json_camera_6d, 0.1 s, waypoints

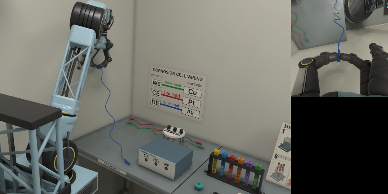R -264 -163 1543, -15 96 24, -74 5 -67, 2, tips 0 -15 158, 30 98 175, 0 10 160, -30 98 175. Base. Camera 1597, 5 -95 -31
{"arm": {"position": [-0.264, -0.163, 1.543], "rotation": [0.657, 0.280, -0.701, -0.739, 0.051, -0.672], "gripper": 0.002, "thumb": [0.000, -0.015, 0.158], "index": [0.030, 0.098, 0.175], "middle": [0.000, 0.010, 0.160], "ring": [-0.030, 0.098, 0.175]}, "base": [0.000, 0.000, 0.000]}

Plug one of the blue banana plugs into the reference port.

{"arm": {"position": [-0.258, -0.177, 1.543], "rotation": [0.655, 0.274, -0.704, -0.741, 0.049, -0.670], "gripper": 0.000, "thumb": [0.000, 0.004, 0.145], "index": [0.030, 0.097, 0.176], "middle": [0.000, -0.020, 0.137], "ring": [-0.030, 0.097, 0.176]}, "base": [0.001, 0.000, 0.000]}
